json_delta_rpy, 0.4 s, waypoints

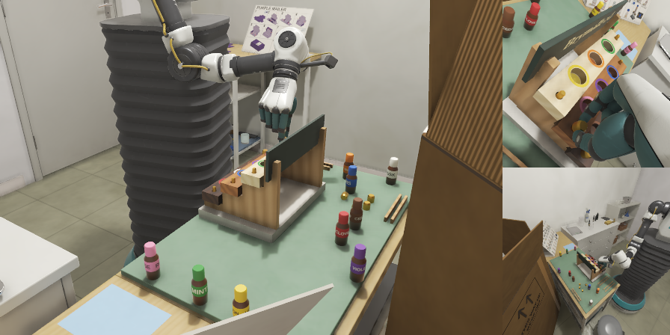R 437 -350 134, 0 0 -100, -3 -100 0, 3, tips 15 35 124, 16 60 125, 7 45 63, -10 43 56, -22 42 51. Base. Camera 648 -1280 513, -27 86 -43, 95 30 0

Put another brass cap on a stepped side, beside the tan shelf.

{"arm": {"position": {"x": 0.1, "y": 0.2, "z": -8.2}, "grip": 0.00, "thumb": {"thumb_x": 0.9, "thumb_y": 10.7, "thumb_z": -3.6}, "index": {"index_x": 1.6, "index_y": -10.2, "index_z": -3.4}, "middle": {"middle_x": -0.1, "middle_y": -0.5, "middle_z": 0.6}, "ring": {"ring_x": -0.3, "ring_y": -0.6, "ring_z": 0.2}, "little": {"little_x": 0.4, "little_y": 0.0, "little_z": -0.1}}, "base": {"forward": -0.1, "left": -0.1, "turn_left": 0.0}}
